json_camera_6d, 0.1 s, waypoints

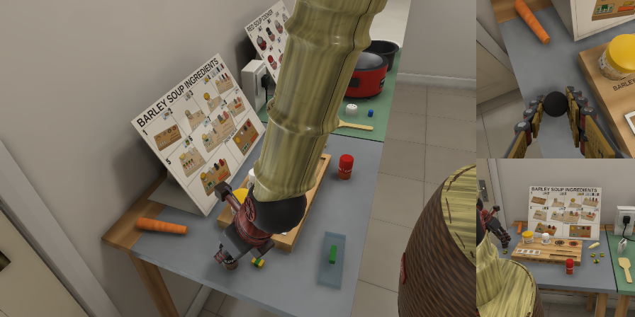R -20 194 670, -26 48 84, 72 -49 50, 34. Camera 618, -9 -78 -62
{"arm": {"position": [-0.020, 0.194, 0.670], "rotation": [-0.647, -0.732, 0.213, 0.716, -0.489, 0.498], "gripper": 0.034}}

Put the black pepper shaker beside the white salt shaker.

{"arm": {"position": [-0.024, 0.169, 0.650], "rotation": [-0.647, -0.732, 0.214, 0.719, -0.491, 0.492], "gripper": 0.026}}
